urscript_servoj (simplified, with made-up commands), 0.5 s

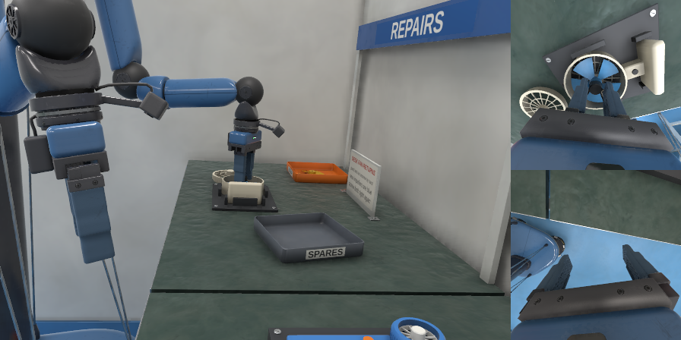R joints 34 8 103 5 -102 109, 450 -442 146, 17 -2 -98, 62 -78 12, 94. L joints 1 6 90 0 -96 164, 471 222 55, -1 1 -100, -26 -96 0, 30. Torso joints 777. Base. Camera 700 -825 335, -18 95 -24, 98 20 7
right: servoj([0.5915, 0.1458, 1.7912, 0.0855, -1.7808, 1.8956])
right: rq_move(0)
left: servoj([0.0121, 0.0990, 1.5709, -0.0056, -1.6756, 2.8609])
left: rq_move(173)
set_torso([0.777])
set_base([0.000, 0.000, 0.0000])

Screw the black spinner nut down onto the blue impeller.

left: servoj([0.0120, 0.0985, 1.5713, -0.0056, -1.6757, 2.8589])
left: rq_move(254)
set_base([0.000, 0.000, -0.0001])
